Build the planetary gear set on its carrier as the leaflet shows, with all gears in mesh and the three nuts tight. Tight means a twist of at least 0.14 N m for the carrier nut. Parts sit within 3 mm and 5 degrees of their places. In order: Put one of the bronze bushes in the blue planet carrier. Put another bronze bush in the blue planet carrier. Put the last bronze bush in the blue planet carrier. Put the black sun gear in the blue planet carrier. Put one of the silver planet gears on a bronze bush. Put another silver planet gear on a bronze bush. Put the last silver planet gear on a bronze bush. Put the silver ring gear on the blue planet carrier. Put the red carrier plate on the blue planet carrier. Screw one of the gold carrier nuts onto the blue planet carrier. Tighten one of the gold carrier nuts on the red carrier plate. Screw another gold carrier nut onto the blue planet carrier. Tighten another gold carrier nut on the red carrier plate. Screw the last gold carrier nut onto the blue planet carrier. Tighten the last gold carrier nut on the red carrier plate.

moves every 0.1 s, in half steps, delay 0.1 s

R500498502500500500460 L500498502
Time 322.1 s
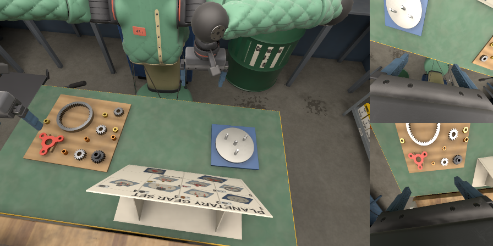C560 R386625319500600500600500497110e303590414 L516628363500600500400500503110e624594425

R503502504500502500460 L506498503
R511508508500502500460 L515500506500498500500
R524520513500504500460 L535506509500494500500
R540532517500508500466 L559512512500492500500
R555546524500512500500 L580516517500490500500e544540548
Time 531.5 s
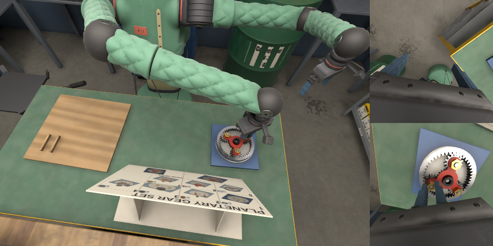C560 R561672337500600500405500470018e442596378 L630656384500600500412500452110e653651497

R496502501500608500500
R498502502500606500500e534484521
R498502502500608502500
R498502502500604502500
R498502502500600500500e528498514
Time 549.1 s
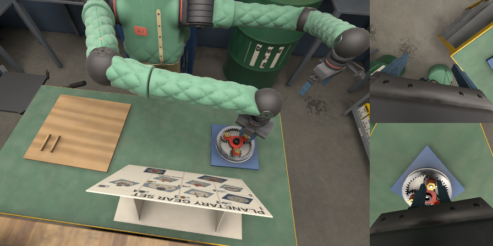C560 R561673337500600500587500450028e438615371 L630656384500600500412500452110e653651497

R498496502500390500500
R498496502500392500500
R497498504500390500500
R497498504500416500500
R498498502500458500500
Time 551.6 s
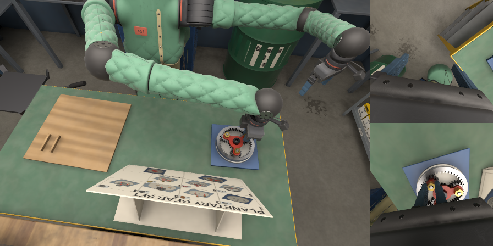C560 R561673337500600500479500402018e438610372 L630656384500600500412500452110e653651497

R496496501500610502500
R496496501500610502500
R496496501500612502500
R496496501500612502500
R496496501500610502500
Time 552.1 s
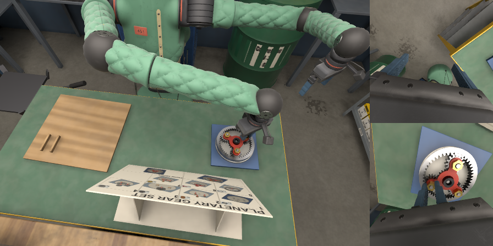C560 R561673337500600500406500466018e439603375 L630656384500600500412500452110e653651497

R496496501500610502500
R496496501500610502500
R496496501500614502500
R496496501500612502500
R496496501500612502500
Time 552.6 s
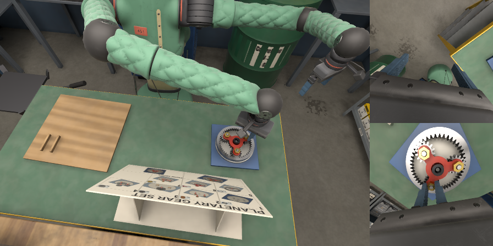C560 R561673337500600500421500561018e441596378 L630656384500600500412500452110e653651497

R496496501500612502500e537480523
R496496501500610502500
R496496501500582502500
R496496501500538502500
hold
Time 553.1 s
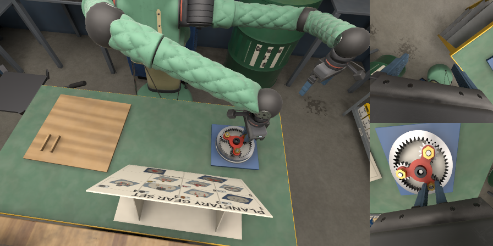C560 R561673337501600500495500600018e445588383 L630656384500600500412500452110e653651497

hold
R496496501500500502510
hold
hold
hold
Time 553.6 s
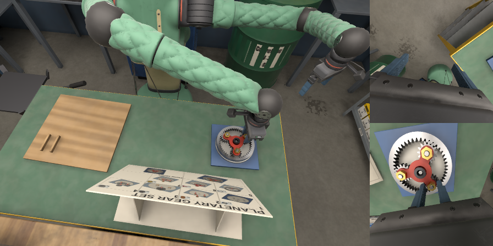C560 R561673337500600500497500600028e445587383 L630656384500600500412500452110e653651497

hold
R498496502500476500500
R498496502500438500500
R498498502500414500500
R497498504500406498500
R497496504500404500500
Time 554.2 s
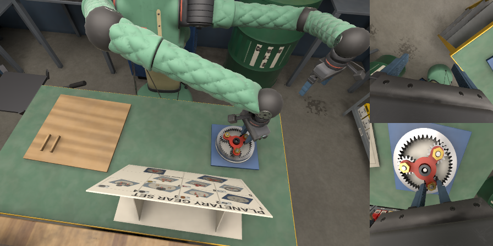C560 R561673337500600500461500592028e444590381 L630656384500600500412500452110e653651497

R498496502500404500500
R499496504500402500500
R498498502500404500500
R498498502500406500500
R498496502500406500500
